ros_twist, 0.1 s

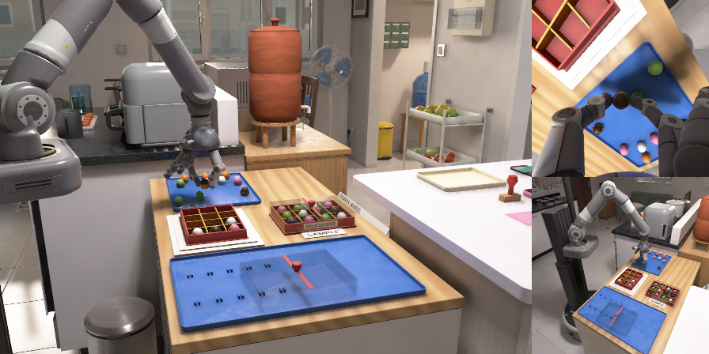R 558 167 83, 2 -2 -100, -50 86 -2, 27, tips 0 -25 176, 30 125 157, 0 25 178, -30 125 157. Base. Camera -8 -1214 535, 47 83 -29, 87 -50 -1

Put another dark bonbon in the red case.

twist: {linear: {x: -0.070, y: -0.224, z: 0.005}, angular: {x: 0.00, y: 0.00, z: 0.00}}
gripper: {position: 0.012}
thumb: {thumb_x: 0.000, thumb_y: 0.000, thumb_z: 0.000}
index: {index_x: 0.000, index_y: 0.000, index_z: 0.000}
middle: {middle_x: 0.000, middle_y: 0.000, middle_z: 0.000}
ring: {ring_x: 0.000, ring_y: 0.000, ring_z: 0.000}
cmd_vel: {linear: {x: 0.000, y: 0.000}, angular: {z: 0.00}}
